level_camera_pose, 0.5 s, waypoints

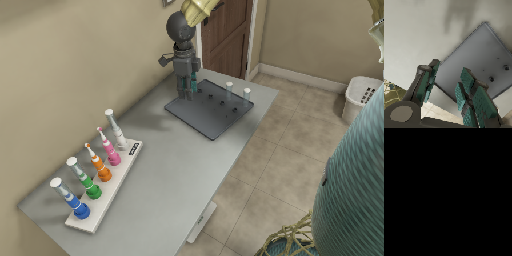R -54 535 697, 0 100 0, 28 0 96, 41. Base. Camera 724, -5 72 69, 100 7 0
R487634424500600500528500596041 B500500500

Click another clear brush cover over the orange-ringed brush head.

R521644457500600500528500596041
